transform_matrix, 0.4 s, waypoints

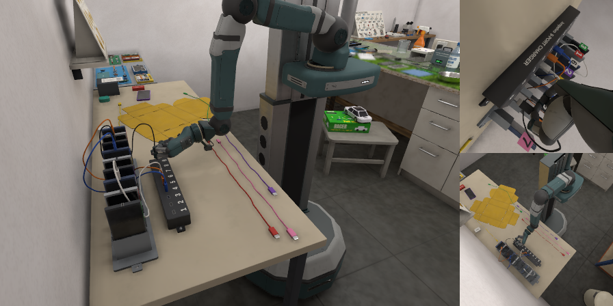R 27 -619 90, -60 -78 -19, 80 -60 -5, 0, tips 18 39 107, 19 53 109, 7 44 63. Base. Camera 870 -692 556, -79 33 -51, 38 92 0
matrix: 0.070 0.796 -0.601 0.027 0.180 -0.603 -0.777 -0.619 -0.981 -0.054 -0.185 0.090; gripper: 0.000; thumb: 0.018 0.039 0.107; index: 0.019 0.053 0.109; middle: 0.007 0.044 0.063
base: 0.000 0.000 0.000

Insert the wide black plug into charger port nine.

matrix: 0.070 0.795 -0.603 0.027 0.181 -0.604 -0.776 -0.619 -0.981 -0.054 -0.186 0.087; thumb: 0.022 0.067 0.083; index: 0.026 0.025 0.083; middle: 0.007 0.043 0.064
